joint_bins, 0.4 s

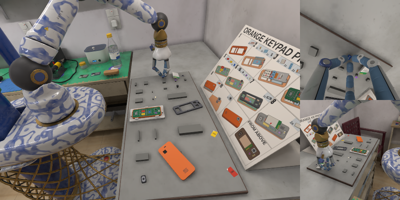R joints -45 47 -35 90 32 54 9, 542 189 43, 0 0 -100, 99 -16 0, 12, tips 0 -14 147, 12 7 147, -12 7 147. Torso joints 455. Base. Camera 373 -513 453, 8 77 -63, 97 -21 -12

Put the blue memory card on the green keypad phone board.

129 130 129 129 129 126 129 22 128 128 128 128 128 128 128 128 128 128 128 128 128
